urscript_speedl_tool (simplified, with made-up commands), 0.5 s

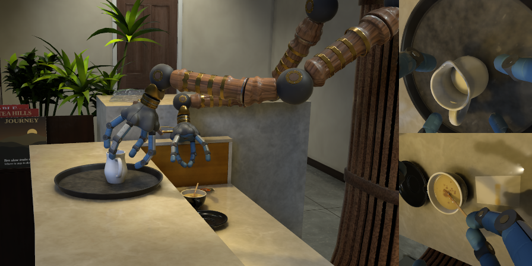R -38 562 2082, 12 86 -49, 55 35 76, 104, tips 0 -108 178, 15 0 179, 0 15 179, -103 0 179. L -239 400 1581, -44 90 -1, 35 19 92, 107, tips 0 63 179, 64 0 179, 0 -63 179, -64 0 179. Camera 721, 0 20 98, 100 -2 0

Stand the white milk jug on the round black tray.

right: speedl(in_tool([0.000, 0.000, 0.000, 0.00, 0.00, 0.00]), a=5)
right: rq_move(121)
right: set_thumb([0.000, 0.000, 0.000])
right: set_index([0.000, 0.000, 0.000])
right: set_middle([0.000, 0.000, 0.000])
right: set_ring([0.000, 0.000, 0.000])
left: speedl(in_tool([0.007, -0.002, -0.146, 0.00, 0.00, 0.00]), a=5)
left: rq_move(115)
left: set_thumb([0.000, 0.000, 0.000])
left: set_index([0.000, 0.000, 0.000])
left: set_middle([0.000, 0.000, 0.000])
left: set_ring([0.000, 0.000, 0.000])
